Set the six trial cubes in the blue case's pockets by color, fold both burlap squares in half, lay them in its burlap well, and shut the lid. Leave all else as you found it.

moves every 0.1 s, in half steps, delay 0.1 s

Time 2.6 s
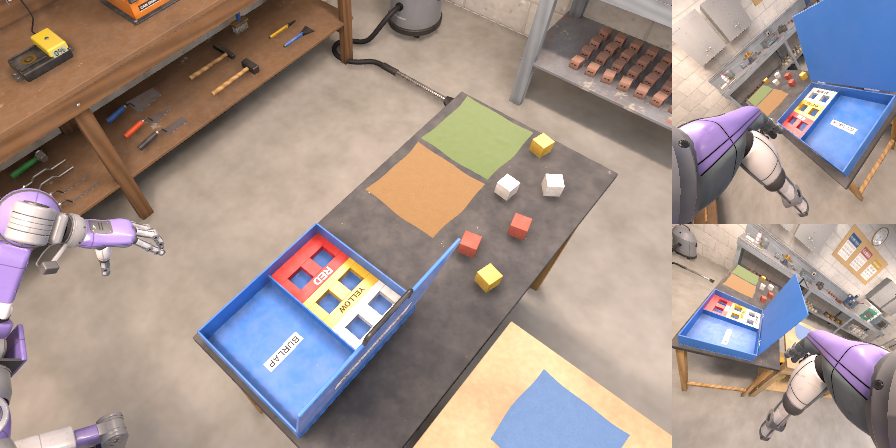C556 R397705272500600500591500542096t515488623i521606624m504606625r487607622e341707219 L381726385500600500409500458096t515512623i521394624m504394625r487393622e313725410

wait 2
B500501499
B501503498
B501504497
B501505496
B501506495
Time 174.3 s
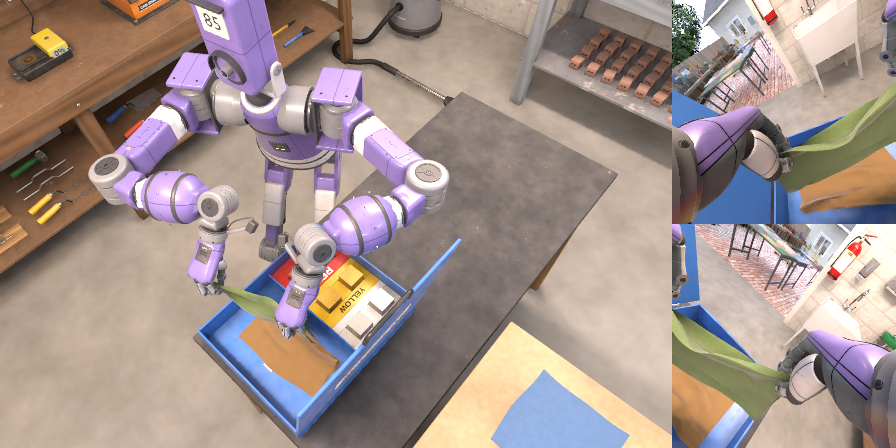C556 R417764386500600500450500413000t516540623i524555624m506555624r490543556e361724438 L462764360500600501549499587001t517460622i523444624m506445624r490457556e537723422

R491506436500524500500 L467506396498526500500e414504453
R493518440498522500500 L467518406498522500500e411508458
R492534448498518500500 L469532421498518502500e416516467
R491554462498512500500 L476554444498512502500
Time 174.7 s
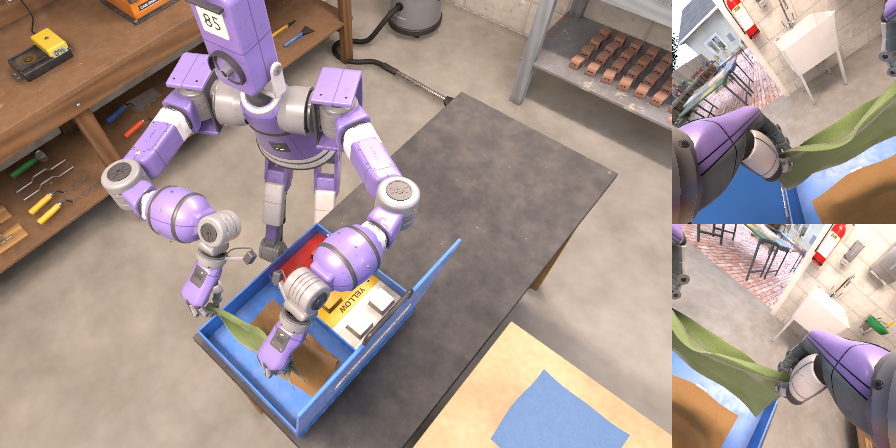C556 R415766372500600501436501423000t516540623i524555624m506555624r490543556e369725434 L455766339501600501564499577001t517460622i523444624m506445624r490457556e520724412

R489564476e509526497 L485564467498506500500
R495570491 L494570487
R502564502 L502564500
R514560516 L514560514
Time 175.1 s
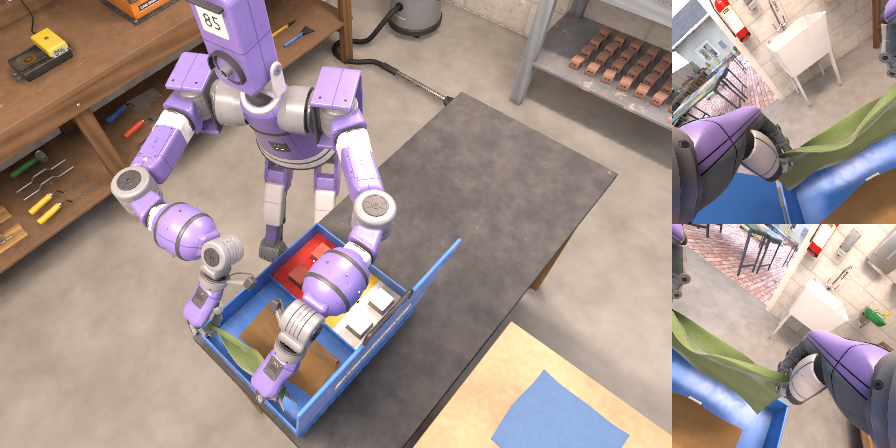C556 R413778367500600500432500427000t516540623i524555624m507555624r490543556e372730434 L451778331500600500569500573001t517460622i523444624m506445624r490457556e509730409

R524546526 L524548526
R530544533 L530546533
R531550537500502500500 L533548535
R533552535e516526498 L533552535
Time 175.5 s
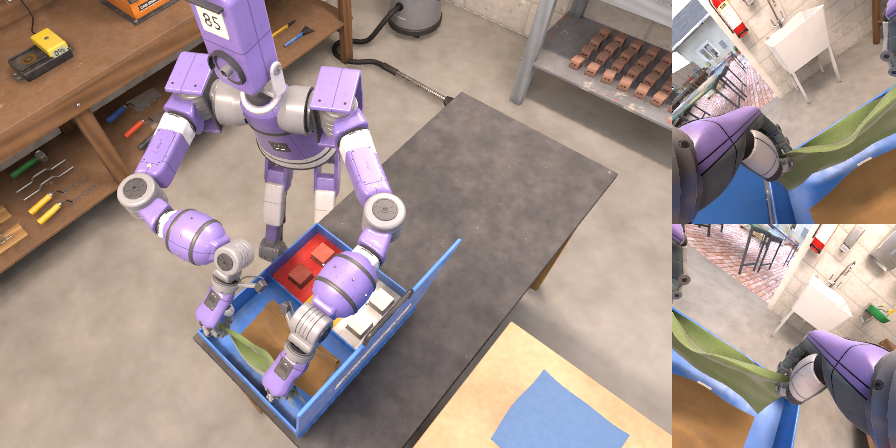C556 R418789371500600500432500427000t516540623i524555624m506555624r490543556e373737434 L456789335500600500568500573001t517460622i523444624m506445624r490457556e517736412

R537554538 L535554538
R537554538 L535554540e547514525
R535552540 L535552540e543512525
R537552540 L537552540e541514526
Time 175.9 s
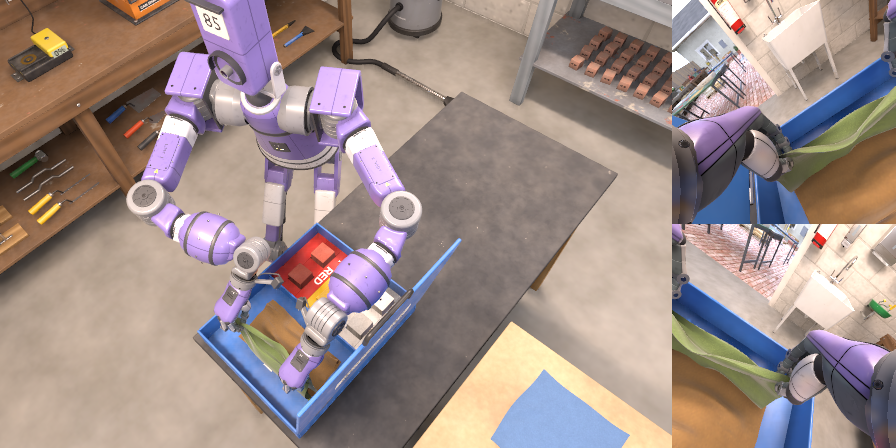C556 R425800379500600500431500427000t516540623i524555624m506555624r490543556e376744434 L463800343500600500568500573001t517460622i523444624m506445624r490457556e527740416

R537552540 L537552538e538516528
R535548538 L535548538
R531540533 L531542535
R528530530 L528532530
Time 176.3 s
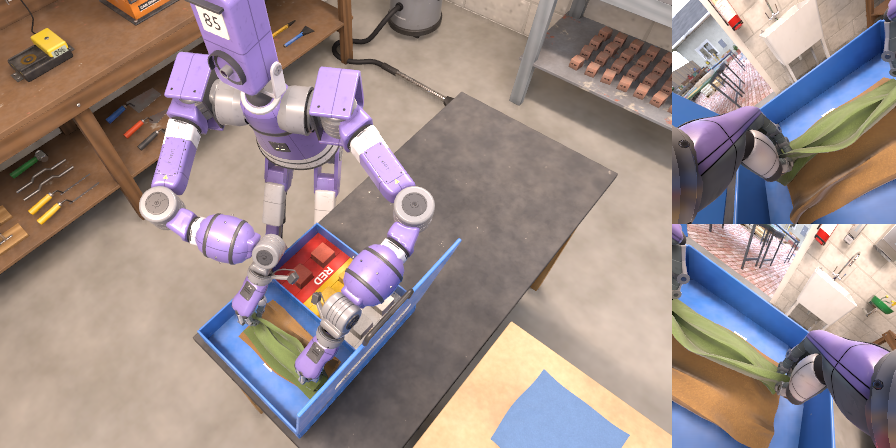C556 R432811387500600500431500427000t516540623i524555624m507555624r490543556e381750435 L470811351500600500568500573001t517460622i523444624m506445624r490457556e535743422

R524522528 L526524526
R516512516 L516510516
hold
R500500500 L500500500
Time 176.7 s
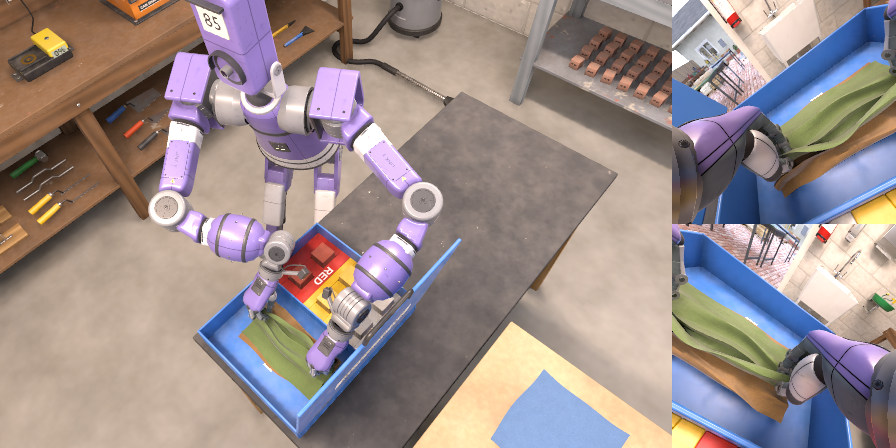C556 R437816392500600500431500427000t516540623i524555624m507555624r490543556e384754435 L475816356500600500568500573001t517460622i523444624m506445624r490457556e539744426

hold
Ri499496499
R500500500t500502499i499500500m500501500r500499502 Lt499499500i500499501m500499500r500501502
Rt500492501i500508501m500509501r500498506 Lt499508501i501492501m500492501r500503506
Rt499485502i500514501m500513502r500499507 Lt499515502i501488501m500487501r500502506
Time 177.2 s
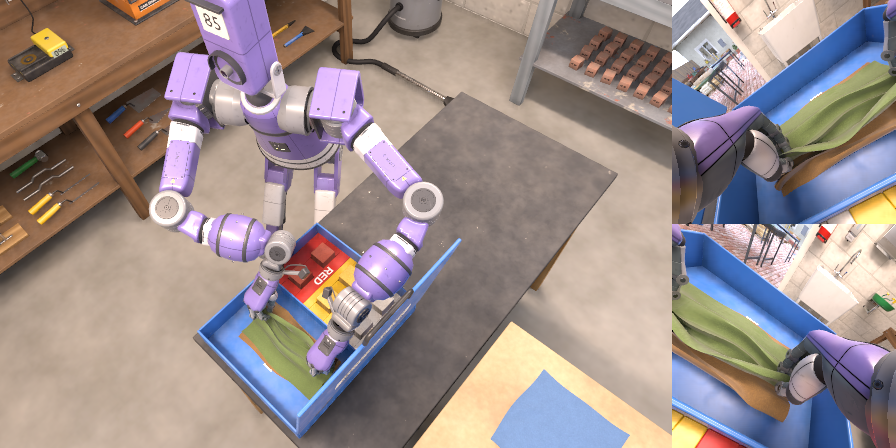C556 R437816392500600500431500427000t516540623i524555625m507555624r490543556e384754435 L475816356500600500568500573001t517460622i523444624m506444624r490457556e540744426

Rt499485502m500512501r500500507 Li500489501m500488502r500503507
Rr500499505 Lt499509501m500493501r500501506
Lr500500504
Li500499500
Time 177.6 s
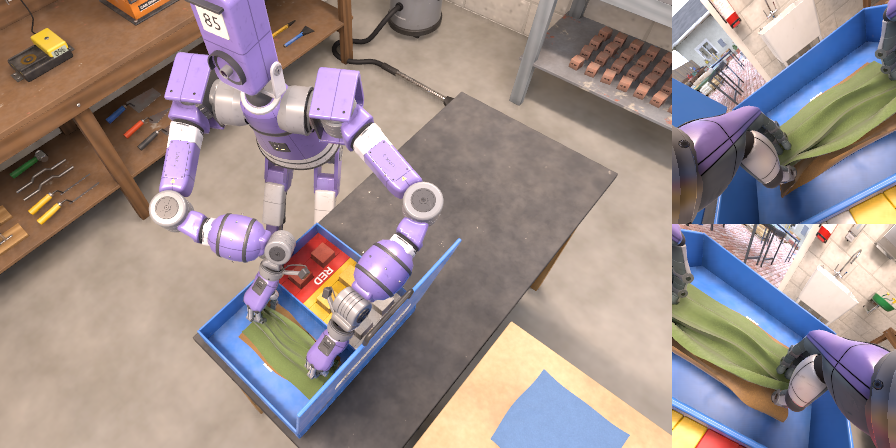C556 R437816392500600500431500427028t515525624i524568626m507569625r490541564e384754435 L475816356500600500568500573028t515474624i523432625m506431625r490461564e539744426

hold
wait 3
R507498507 L507498509
R516494516 L516494516
R521492523 L521492521
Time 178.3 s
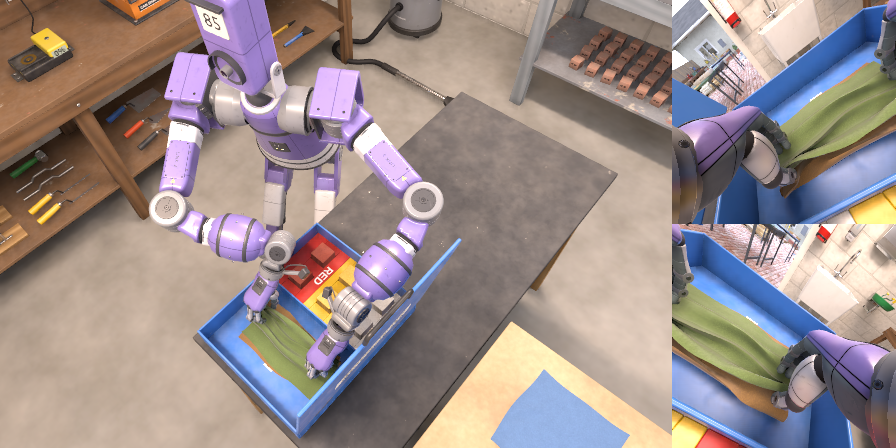C556 R437816393500600500431500427030t515524625i524569626m507569625r490540566e384754435 L476816357500600500569500573030t515476624i523431625m506431625r490460566e540744426

R521492523e515496496 L521492523
R519490521 L519490523
R517480519 L515480518
R510456512 L511456510
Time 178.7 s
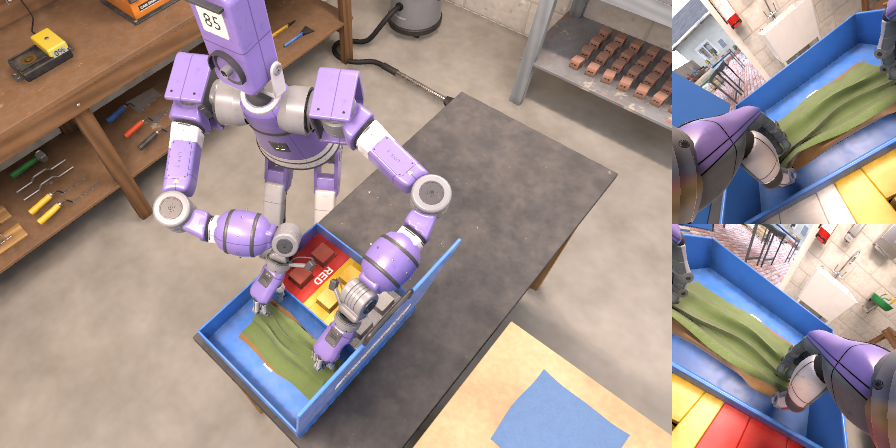C556 R442814397500600500431500427030t515524625i524569626m507569625r490540566e387754435 L480814361500600500568500573030t515476624i523431625m506431625r490460566e545743430

R504430503e498454484 L504430503
R500416500e497426477 L500416500
R500414500e499412480 L500414502
R500428500e500422486 L502428502
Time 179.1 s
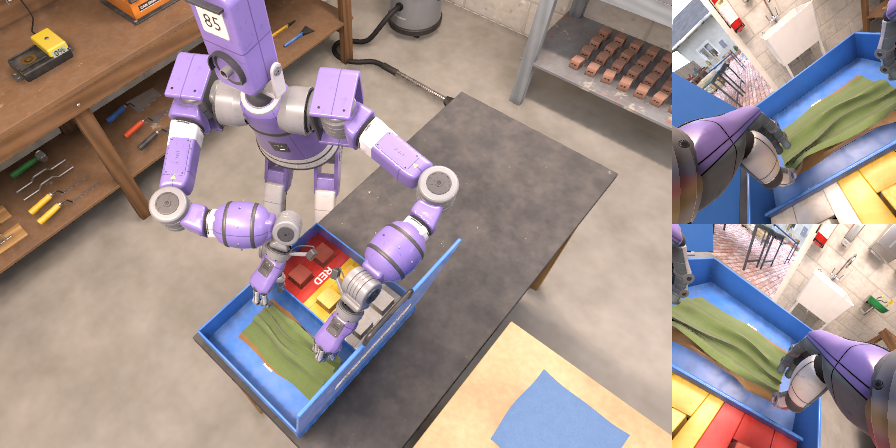C556 R443801398500600499431500427030t515524625i524569626m507569625r490540566e387746432 L481801362500600500568500573030t515476624i523431625m506431625r490460566e549738432

R500444500e501434490 L500444500
R500472502e501464496 L500474500
L500490498
hold
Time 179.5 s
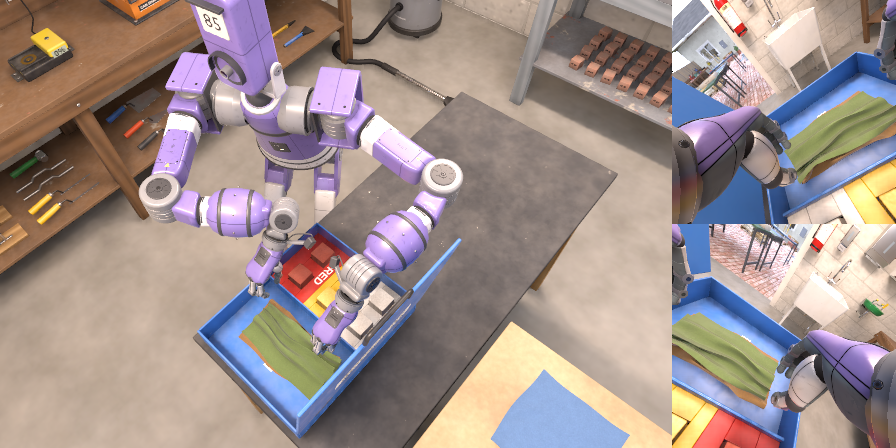C556 R443789399500600500431500427030t515524625i524569626m507569625r490540566e387733430 L481790363500600500569500573030t515476624i523431625m506431625r490460566e550734433

hold
R483482489496494501500t500502500i500498500m500498500e486466500 L499494522500508500500t500498500i500502500m500502500
R465460479491488503500t501506499i500497499e467442503 L499488548500516500500t501496499m500502499r500500499
R444440469487484504500t500502500i500499500e442438512 L499480575500522500500t500498500m500502500r500501500
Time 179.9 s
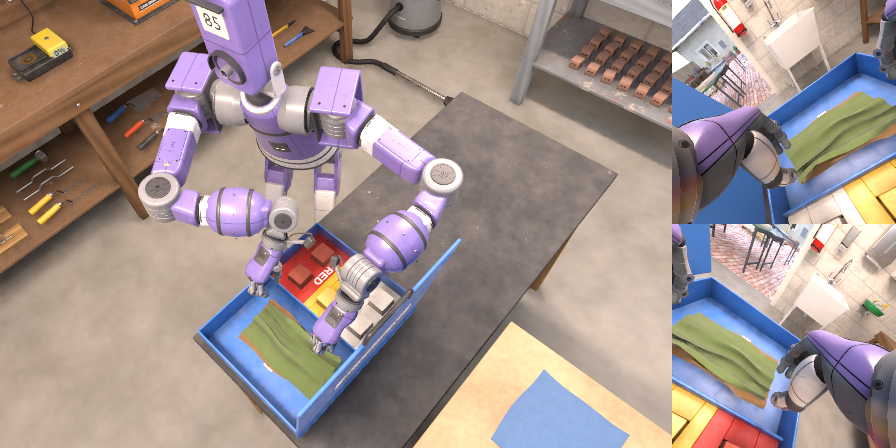C556 R442788398500600499432499426029t515524625i524568626m507569625r490540566e386730430 L481789364500600500570500572029t515475624i523431625m506431625r490460566e550734434

R432430466485482504500e428446520 L497478589500528500500t500497500i500502500m500502500r500500499
R425424461481480505500e417448528 L498476597500532500500t500501501i501500500m500500501r500500501
R429426461481480505500t500499500e422454533 L496478592502530500500
R427422459481478505500e421454541 L498482579502524500500i500499500
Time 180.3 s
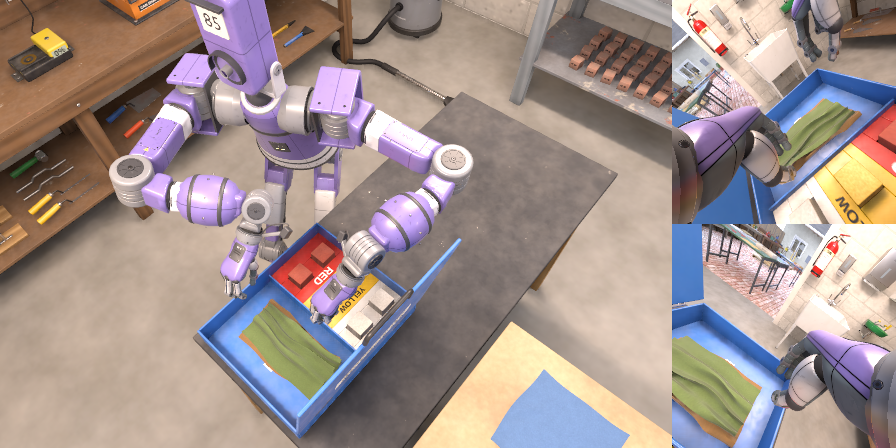C556 R429775391498599488442489419026t515527624i524567626m507567625r490540566e372718434 L481785381500600499582500557024t515472624i524433625m506433625r490460566e557731443

R427424461483478506500 L498488556502518500500
R425424461483480506500 L500494530502510500500
R427426459481480503500 Lr500500499
R429426459481480503500
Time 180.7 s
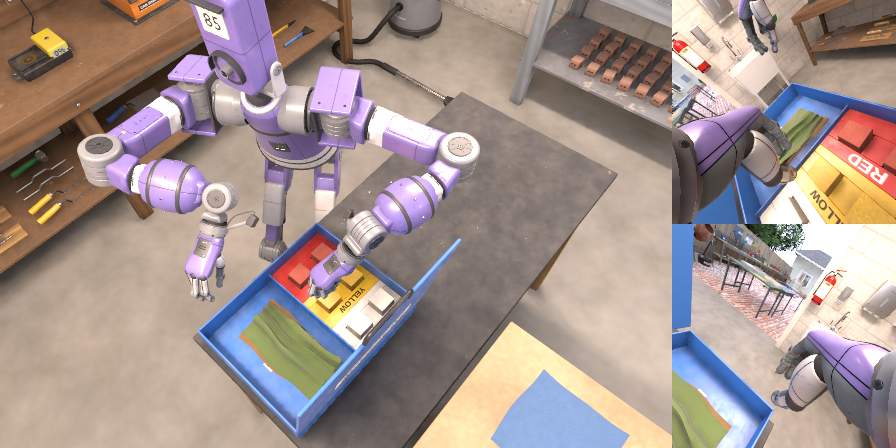C556 R414758382497597475456476413026t515526624i524567626m507567625r490540566e356710443 L481782393500600500589500546026t515474625i524432625m506433626r490460567e561730449

R429426461483480506500
R427424461481480505500
R427424461481480503500
R425426461481480503500
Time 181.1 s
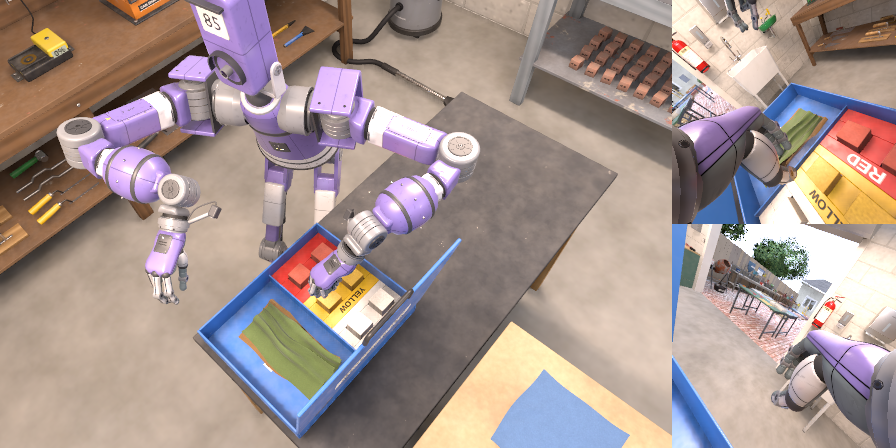C556 R399743373498593462470463412026t515526624i524568626m507567625r490540566e343708455 L481782393500600500589500546026t515474625i524432625m506433626r490460566e561730449

R427426461481478505500
R425424459481478505500
R427426461481480505500e476496537
R425426461481480505500e481492534
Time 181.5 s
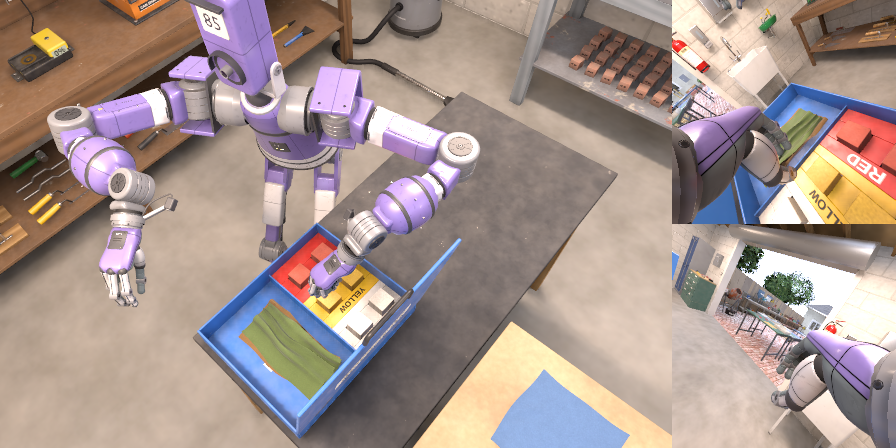C556 R383727365502587451485451414026t515526624i524567626m507567625r490540566e335708465 L481782393500600500589500546026t515474625i524432625m506433626r490460566e561730449

R425426461481480505500e489492523
R427426459483480504500
R425426459483478504500
R427424459481478505500
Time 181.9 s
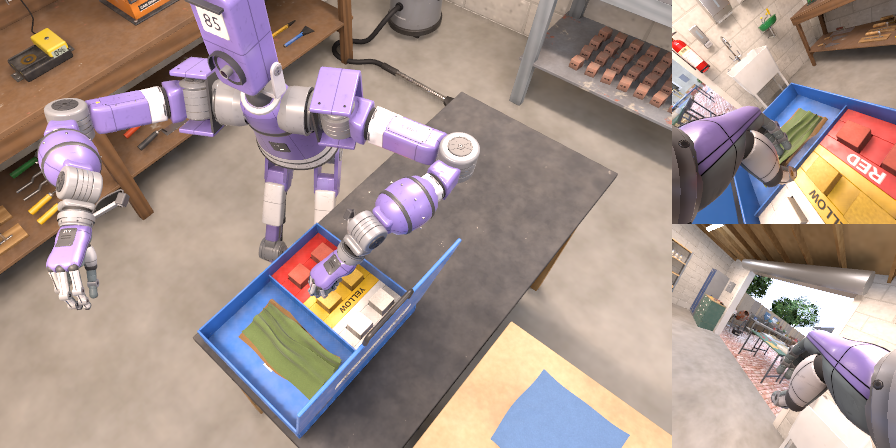C556 R368711356507580441499441419026t515526624i524567626m507567625r490540566e332707469 L481782394500600500589500546026t515474625i524432625m506433626r490460566e561730449

R429430461481480505500
R440442467483484504500
R455454475487488504500
R478478487493494503500
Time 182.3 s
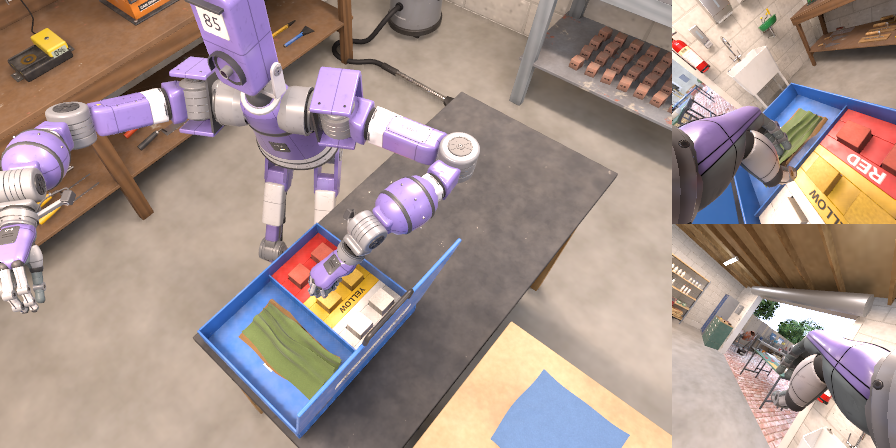C556 R354696348514573433512431428026t515526624i524567626m507567625r490540566e335707465 L481782393500600500589500546026t515474625i524432625m506433626r490460566e561730449

hold
hold
R500500500
hold
